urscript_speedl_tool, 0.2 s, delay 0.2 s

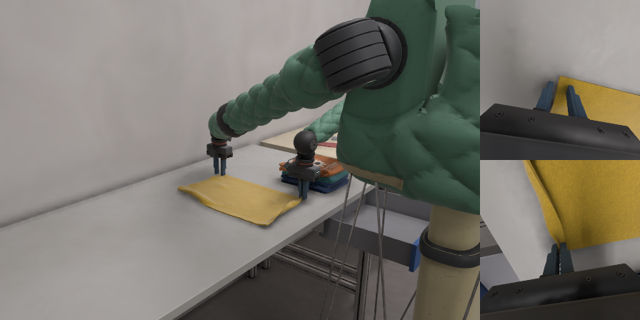R 240 651 1584, 0 100 0, -77 0 64, 4. L -85 653 1856, 1 100 0, 77 -1 -64, 26. Base. Camera 1473, 0 31 95, 100 0 0

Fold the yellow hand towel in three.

speedl(in_tool([0.000, 0.000, 0.000, 0.00, 0.00, 0.00]), a=5) # right
rq_move(246) # right
speedl(in_tool([-0.001, -0.014, -0.009, -0.01, 0.00, 0.00]), a=5) # left
rq_move(194) # left
set_base([0.000, 0.000, 0.00])
